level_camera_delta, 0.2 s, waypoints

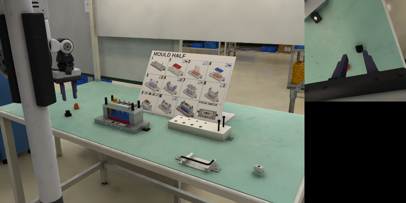R -375 359 1230, 1 100 1, -81 1 -59, 38. Base. Camera 452, -1 30 95, 100 2 0

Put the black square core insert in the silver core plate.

R483522507501503501500 B500500500
